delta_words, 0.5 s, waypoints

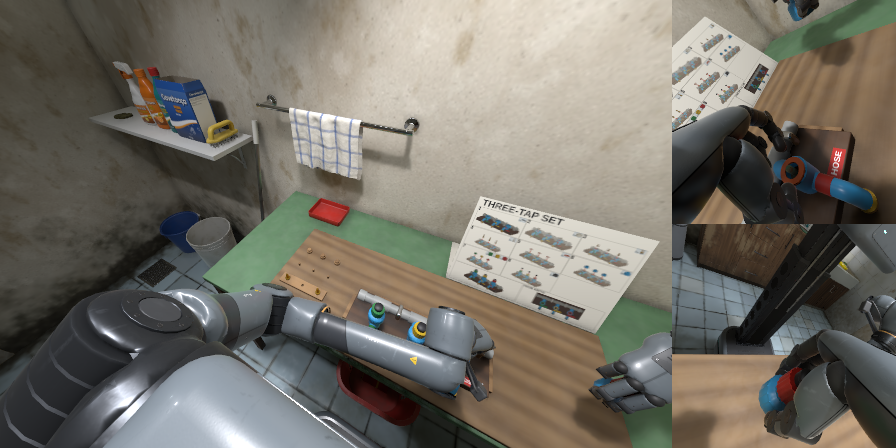R 528 521 85, 0 100 2, -93 1 -36, 36, tips 17 20 123, 26 73 125, 6 72 124, -14 43 56. L 304 602 173, 0 100 0, -94 0 -34, 22, tips 17 -20 108, 26 -73 109, 6 -44 75, -13 -40 66. Base. Camera 699, 0 69 72, 100 0 0

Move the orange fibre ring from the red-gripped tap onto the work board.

R right 0 close 15t502520495i499488498m500492498r500500500 L down 10 tipaway 0 close 3t500497500i500503500m500500500r500500500 B500500500
